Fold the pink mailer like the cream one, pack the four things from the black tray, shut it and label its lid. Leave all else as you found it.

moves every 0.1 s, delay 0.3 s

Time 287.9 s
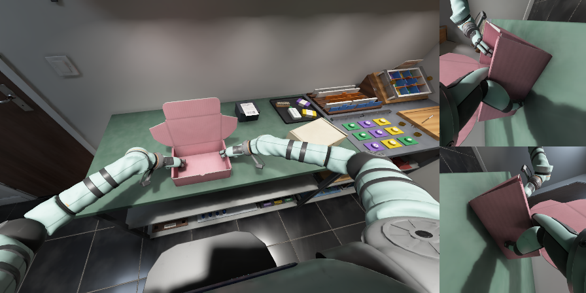C551 R513640352468587537405472486005t513534603i517550603m503552605e604583301 L457643340492591541403502477019t513477604i517445605m503445605e395594260 E489547

Rt502520490i500495498m500490495
Rt503522488i500492497m501488494
R499500499500500499500t502520490i500494498m501489495
R498503499501500495500t501514494i500498500m500491496
R498507499501500491500t501510496i500501500m500492497
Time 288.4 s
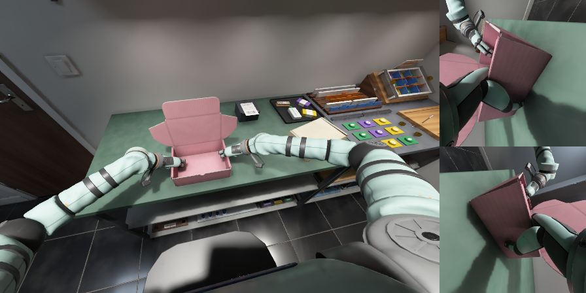C551 R513639352475589539403479485005t513535603i517551604m503552606e603577305 L457643340492591541403502477019t513477604i517445605m503445605e395594260 E489547

R498509499502500489500t501508497i500502500m500493497
R498512499502500489500t501505498m500494498 Lt500499500
R498515499501501492500t501503500i500499500m500495499
R499515500501501495500t501503500m500496499
R501515501501500497500t502503499i499500500
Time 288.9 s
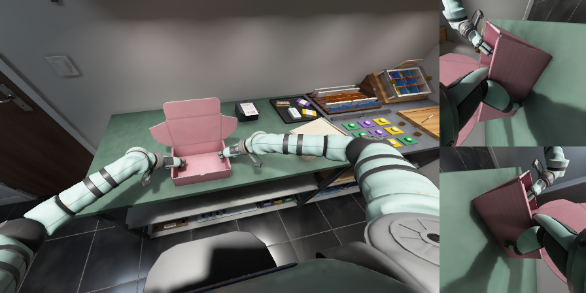C551 R513641352486590541402492484006t513534603i518553604m504552605e599573310 L457643341492591541403502477019t513477604i517445605m503445605e395594261 E489547

R502514501i500501500m500498499
Rt502504499
Rt501503499m500499500
R502511502t501501500m500500501
R502508502t501500500m500501500
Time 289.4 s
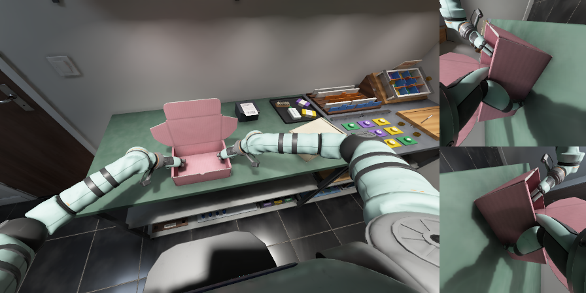C551 R512643352492591540401498485009t511530604i517553604m503550605e598574311 L457643341492591541403502477019t513477604i517445605m503445605e396594262 E489547

R502505502t500499500i500501500m500502500
R502503501t500498500i500502500m500502500
R502503501t500498500i500502500m500503500
Rt500498500i500501500
Rt501496500m500503500
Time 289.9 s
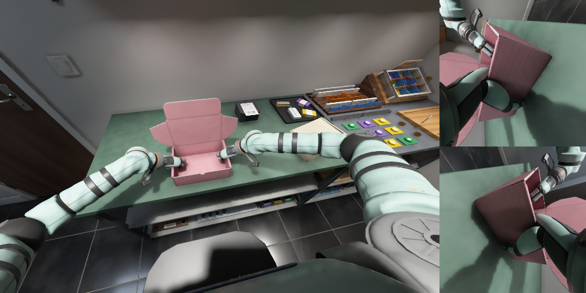C551 R512642352492591540401498485011t511529604i518554604m503551605e598573311 L457643341492591541403502477019t513477604i517445605m503445605e396594261 E489547

Ri500499501
R502503501t501496500i500501501m500503500 L498502499t500503500i500497500m500497500
R501497500500499502500t501495500i500503500m500504500 L497496500501500499500i500496500m500496500
R501490500500499504500t501497500i500502500m500503500 L495488501502500496500i500497500m500497500
R501478500500500507500t500494500i500505500m500505500 L496477500502500493500t500504500i500495500m500495500
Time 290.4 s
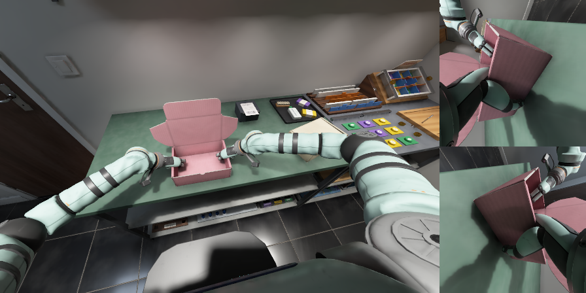C551 R512642352492591541401498485019t512524604i518555605m503555605e599573310 L457643340492591541403502477020t513477604i517445605m503445605e396594261 E489547

R500466499499500509500t500497500i500503500m500503500 L498467498502500492500t500502500i500498500m500498500
R501458498499500508500t500494500i500506500m500506500 L499458497502500492500t500506500i500494500m500494500
R504453498500500507500t500498500i500503500m500502500 L497453497502500493500t500503500i500498500m500498500
R517456500500502504500t500493500i500507500m500507500 L485455494t500507500i500494500m500494500
R531462502499505501500t500489500i500511500m500511500e524470486 L471461489500498498500
